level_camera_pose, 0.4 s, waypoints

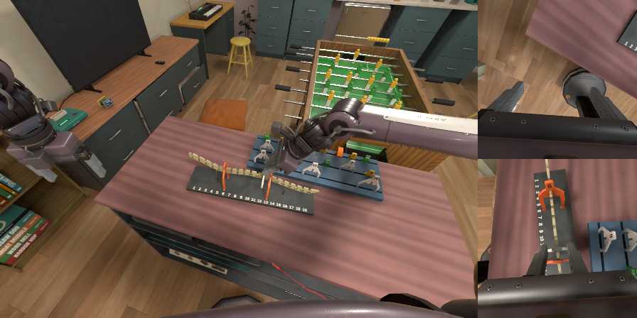R 94 519 400, -52 85 14, 26 0 97, 32. L -410 410 294, 0 100 0, 99 0 11, 110. Base. Head -7 50. Camera 676, 0 77 64, 100 0 0
R524630350448585514526500597032 L397603323500600500599500511110 B500500500 E500500

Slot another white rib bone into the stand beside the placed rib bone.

R537628352460585536567500574032
